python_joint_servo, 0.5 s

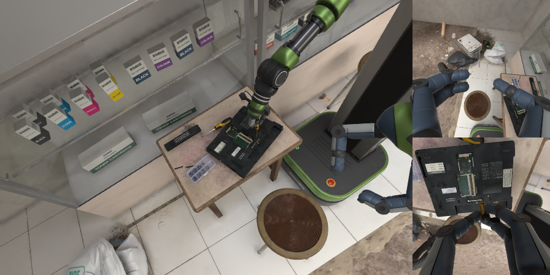R joints -8 -8 78 7 -32 164, 437 -172 809, -1 -6 -100, -95 -31 3, 0, tips 0 -7 144, 12 14 146, -12 5 146. L joints 10 -2 132 47 -87 79, 558 202 1234, 76 0 -64, 1 -100 1, 38, tips 0 28 129, 12 -27 130, -12 -27 130. Torso joints 822. Camera 734 207 1608, -10 -48 -87, -84 51 -18
right.servo_j([-0.139, -0.136, 1.354, 0.130, -0.553, 2.856])
right.gripper.move(0.000)
right.move_thumb(0.000, -0.007, 0.144)
right.move_index(0.012, 0.014, 0.146)
right.move_middle(-0.012, 0.005, 0.146)
left.servo_j([0.166, -0.043, 2.309, 0.821, -1.519, 1.370])
left.gripper.move(0.038)
left.move_thumb(0.000, 0.028, 0.129)
left.move_index(0.012, -0.027, 0.130)
left.move_middle(-0.012, -0.027, 0.130)
torso.move(0.822)

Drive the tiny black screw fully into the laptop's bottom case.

right.servo_j([-0.091, -0.141, 1.383, 0.412, -0.664, 2.377])
right.move_thumb(0.000, -0.001, 0.142)
right.move_index(0.012, 0.004, 0.142)
right.move_middle(-0.012, 0.006, 0.146)
left.gripper.move(0.037)
left.move_thumb(0.000, 0.028, 0.130)
